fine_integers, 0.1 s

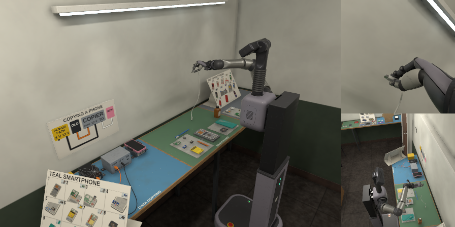R 555 -47 465, 67 19 -72, 74 -19 64, 3, tips 11 28 105, 20 42 105, 6 46 105, -8 36 47. Base. Camera -451 1239 917, 63 -64 -44, -73 -68 -5
55469,-4745,46514,19748,17538,9693,290,1141,2820,10484,1996,4165,10532,557,4574,10481,-823,3588,4714,0,0,0

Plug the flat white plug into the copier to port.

49875,-3275,48094,22704,17688,7654,0,1641,4955,9638,1734,3315,10181,433,3920,10142,-820,3551,4744,8,-6,0
